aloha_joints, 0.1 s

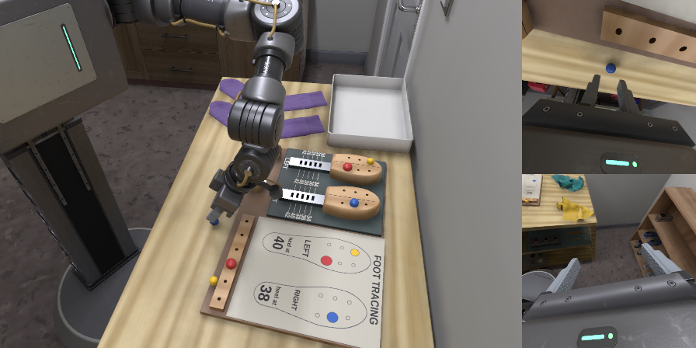R joints 100 137 -57 126 -70 32 -117, 214 -590 1176, 80 13 -58, 39 -85 34, 110. L joints 90 22 -109 90 -68 29 6, 450 129 873, -45 -22 -87, 45 -89 0, 32. Torso joints 734. Base. Camera 929 -227 1558, -49 52 -70, 75 66 -3
[1.563, 0.377, -1.899, 1.569, -1.190, 0.514, 0.098, 0.29, 1.740, 2.392, -0.987, 2.205, -1.220, 0.556, -2.045, 1.00, 0.734, 0.000, 0.000, 0.000]

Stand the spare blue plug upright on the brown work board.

[1.550, 0.372, -1.907, 1.552, -1.183, 0.508, 0.086, 0.29, 1.740, 2.391, -0.986, 2.206, -1.220, 0.556, -2.044, 1.00, 0.734, 0.000, 0.000, 0.000]
